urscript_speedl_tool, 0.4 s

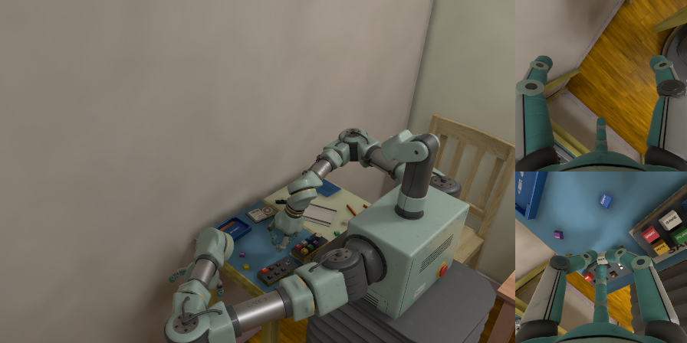R 96 1140 1262, -25 97 7, 81 25 -54, 15, tips 0 -15 147, 13 8 146, -14 8 146. L -156 1106 999, -29 95 13, 88 21 42, 142, tips 0 82 147, 71 -41 147, -71 -41 147. Base. Camera 1211, 1 56 83, 100 -2 0

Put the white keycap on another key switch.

speedl(in_tool([-0.117, 0.015, 0.038, -0.45, 0.03, -0.83]), a=5) # right
rq_move(255) # right
set_thumb([0.000, 0.003, -0.002]) # right
set_index([0.000, -0.003, -0.002]) # right
set_middle([0.000, 0.000, 0.000]) # right
speedl(in_tool([0.000, -0.001, 0.001, 0.00, 0.00, 0.00]), a=5) # left
rq_move(0) # left
set_thumb([0.000, 0.000, 0.000]) # left
set_index([0.000, 0.000, 0.000]) # left
set_middle([0.000, 0.000, 0.000]) # left
set_base([0.000, 0.000, 0.000])
